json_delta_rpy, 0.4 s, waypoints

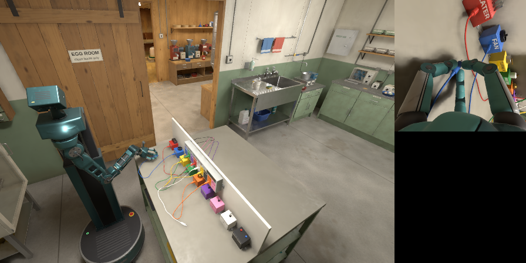R -85 505 888, 6 82 -57, 88 22 41, 11, tips 0 -15 152, 10 6 150, -13 7 152. Base. Camera 1107 209 1943, -71 42 -56, 49 87 3

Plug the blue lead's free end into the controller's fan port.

{"arm": {"position": {"x": 2.1, "y": 1.6, "z": 34.2}, "grip": 0.05, "thumb": {"thumb_x": 0.0, "thumb_y": 1.7, "thumb_z": -0.7}, "index": {"index_x": -0.1, "index_y": -0.2, "index_z": 0.0}, "middle": {"middle_x": 3.1, "middle_y": -1.9, "middle_z": -1.2}}, "base": {"forward": -0.1, "left": 0.0, "turn_left": 0.0}}
